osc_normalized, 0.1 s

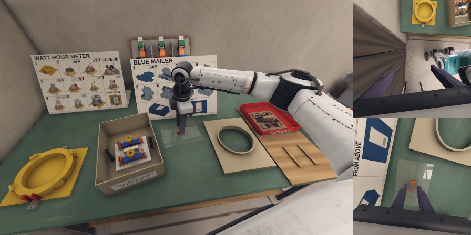R 518 -183 44, 0 1 -100, -100 8 0, 34. L 138 506 413, 0 0 -100, 0 -100 0, 128. Base. Head -20 44. Camera 147 -28 492, 68 -25 -69, -34 -94 0

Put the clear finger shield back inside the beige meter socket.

[-0.001, -0.001, -0.038, 0.000, 0.000, 0.000, 0.53, 0.000, 0.000, 0.000, 0.000, 0.000, 0.000, -1.00, 0.000, 0.000, 0.000, 0.000, 0.000]
